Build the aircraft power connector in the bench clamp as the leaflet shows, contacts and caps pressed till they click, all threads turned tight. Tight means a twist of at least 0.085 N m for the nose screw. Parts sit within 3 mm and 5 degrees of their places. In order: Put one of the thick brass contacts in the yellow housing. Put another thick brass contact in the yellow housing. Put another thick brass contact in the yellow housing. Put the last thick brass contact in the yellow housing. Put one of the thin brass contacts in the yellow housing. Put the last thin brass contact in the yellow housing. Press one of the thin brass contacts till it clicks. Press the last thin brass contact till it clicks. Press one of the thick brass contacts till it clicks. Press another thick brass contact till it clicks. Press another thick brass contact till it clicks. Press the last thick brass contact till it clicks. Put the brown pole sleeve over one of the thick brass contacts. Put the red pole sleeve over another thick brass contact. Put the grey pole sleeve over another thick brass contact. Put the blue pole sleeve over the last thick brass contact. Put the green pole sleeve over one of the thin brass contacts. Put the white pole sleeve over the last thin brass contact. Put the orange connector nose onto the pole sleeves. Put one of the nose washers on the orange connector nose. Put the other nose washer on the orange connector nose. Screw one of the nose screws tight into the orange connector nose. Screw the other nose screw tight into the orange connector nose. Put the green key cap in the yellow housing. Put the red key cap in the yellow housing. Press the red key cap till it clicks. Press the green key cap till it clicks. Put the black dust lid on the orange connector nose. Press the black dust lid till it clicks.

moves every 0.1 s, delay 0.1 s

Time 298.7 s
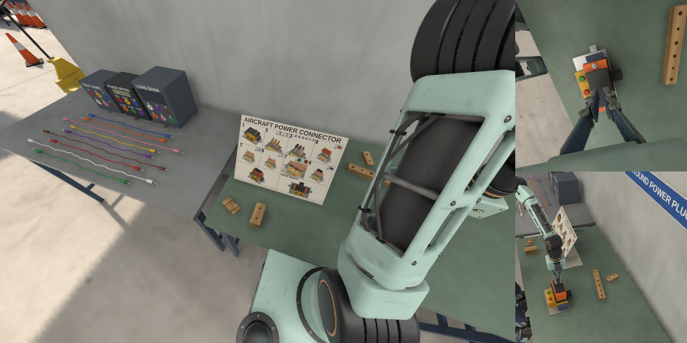C554 R627627301500600500532500595018e551513293

R486467490500500500540
R488478492499500501534
R494489496
R498496499
hold
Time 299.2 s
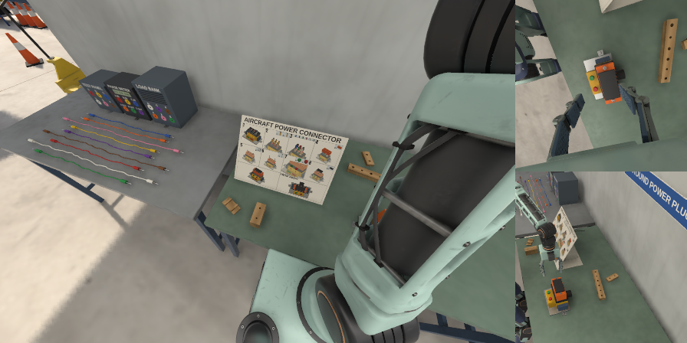C554 R621612297500600500532500595080e542506281

hold
hold
hold
hold
hold
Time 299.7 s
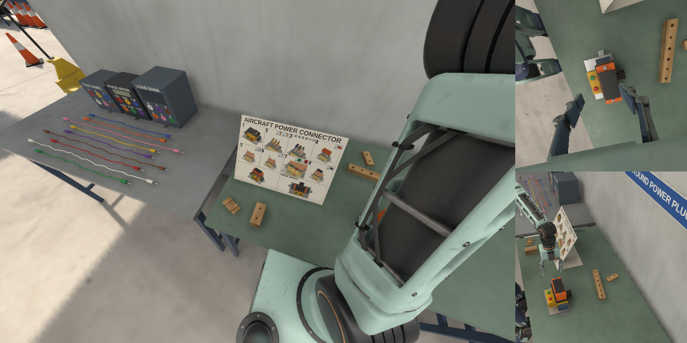C554 R621612297500600500532500595080e542506281

hold
hold
hold
hold
hold
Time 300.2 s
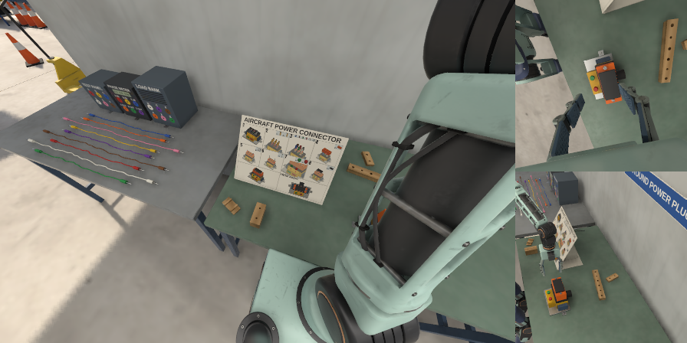C554 R621612297500600500532500595080e542506281

done
